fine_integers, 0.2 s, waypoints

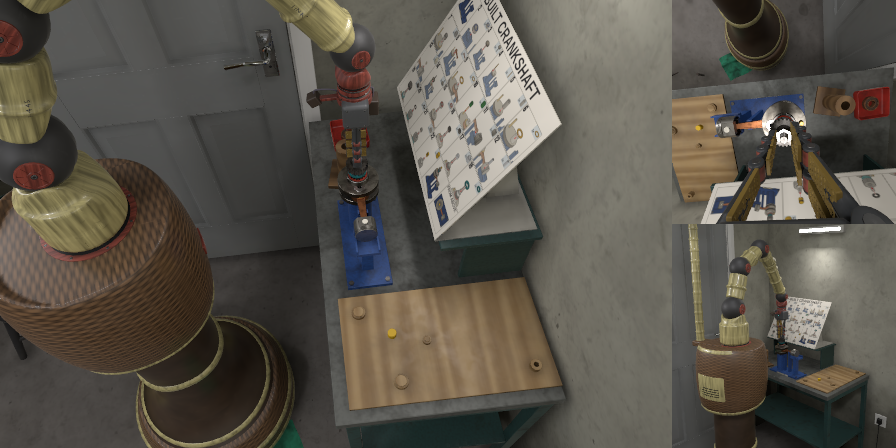R 589 -1 266, -1 0 -100, 36 93 0, 21. Base. Camera 302 -709 1096, 17 55 -82, 92 -39 -7
58852,-121,26624,-5685,-30811,-25,2143,0,0,0

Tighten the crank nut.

58774,-125,26572,-12965,-28507,151,1575,5,5,1
